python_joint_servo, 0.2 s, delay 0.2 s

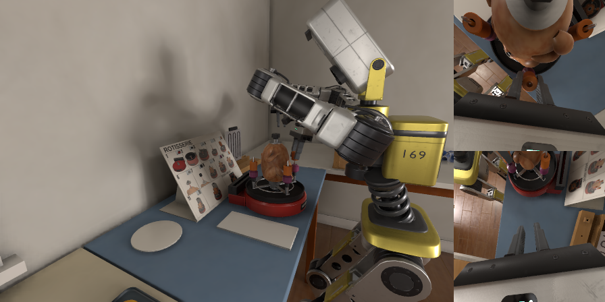R joints 133 66 -122 86 -45 101 90, 397 -331 290, -18 46 -87, 93 37 0, 20. L joints 117 -11 -95 103 -72 85 -33, 266 -100 195, 17 12 -98, 60 -80 0, 26. Torso joints 381. Base. Camera 63 768 435, 51 -83 -24, -86 -51 -3
right.servo_j([2.321, 1.153, -2.128, 1.499, -0.778, 1.758, 1.574])
right.gripper.move(0.020)
left.servo_j([2.044, -0.196, -1.651, 1.792, -1.264, 1.491, -0.570])
left.gripper.move(0.026)
torso.move(0.381)
base.move(0.000, 0.000, 0.000)

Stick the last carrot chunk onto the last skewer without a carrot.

right.servo_j([2.323, 1.152, -2.127, 1.498, -0.777, 1.760, 1.574])
left.servo_j([2.025, -0.207, -1.694, 1.805, -1.293, 1.449, -0.554])
left.gripper.move(0.016)
torso.move(0.380)
